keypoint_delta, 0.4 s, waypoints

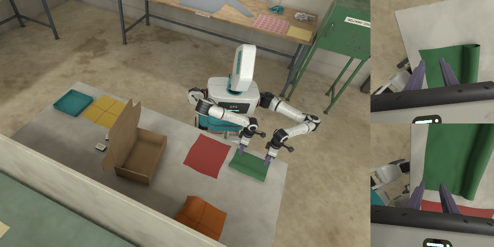R 456 1285 908, 0 100 0, -43 0 -90, 40. L 608 1285 835, 0 100 0, -44 0 -90, 40. Base. Camera 1327, 5 75 65, 100 -7 0

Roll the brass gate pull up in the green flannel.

R503510506500499501500500501 L503510506500500501500500501
